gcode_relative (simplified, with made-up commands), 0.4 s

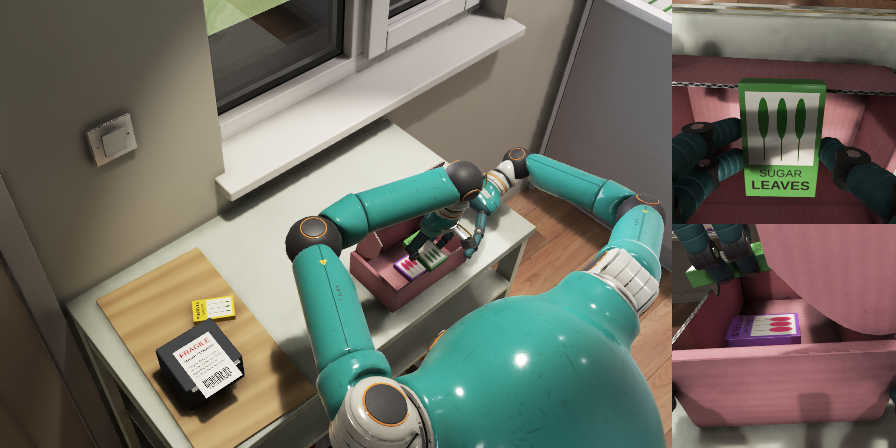R 463 -249 46, -10 95 -31, 99 11 0, 126, tips 0 -76 145, 12 75 145, -12 74 146. L 415 -149 102, 21 6 -98, -12 99 3, 46, tips 0 30 145, 12 -34 146, -12 -32 147. Base. Camera -262 546 1242, 54 -38 -75, -55 -83 2

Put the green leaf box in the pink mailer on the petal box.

T1 G91 G1 X0.0 Y0.0 Z0.0 A0.0 B0.0 C0.0 S118.2
T2 G91 G1 X21.3 Y-0.8 Z-35.3 A-0.4 B3.9 C0.0 S31.6
